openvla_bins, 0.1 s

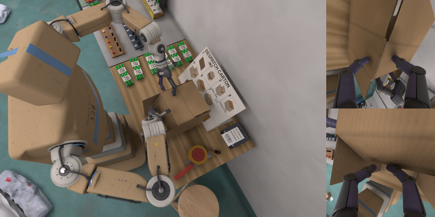R -28 27 977, 9 -21 97, 53 84 13, 22, tips 0 -17 146, 0 21 148. L 32 -86 969, 25 80 55, 65 28 -71, 50, tips 0 34 146, 0 -33 147. Base. Camera 1133, 4 -35 -94

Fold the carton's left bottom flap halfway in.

127 128 128 128 128 128 46 128 128 128 128 128 128 128 128 128 128 128 128 72 128 128 128 128 128 128 128 128 128
